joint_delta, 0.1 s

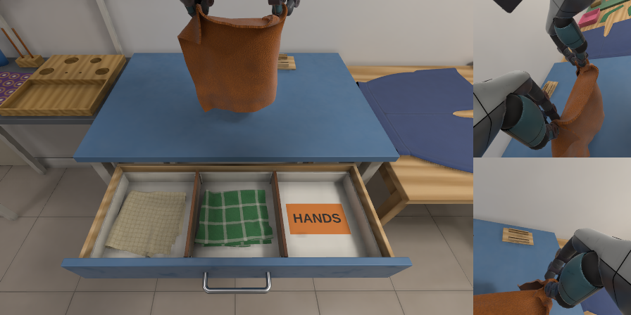R joints 152 31 -105 102 79 -94 101, 771 -87 437, 1 -1 -100, 82 -57 1, 0, tips 21 48 152, 30 69 153, 5 68 153. L joints 152 43 -107 99 106 -54 11, 772 85 435, 1 -1 -100, -71 70 -1, 0, tips 21 -50 151, 31 -71 154, 6 -65 152. Torso joints 379. Base. Head 0 50. Camera 230 1 598, 64 0 -77, 0 -100 0

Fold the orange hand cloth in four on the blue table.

R501495500496505493502500t502513495i499491497m500497499 L500502501495508491486500t502489496i499512496m500500500 B500500500 E500500
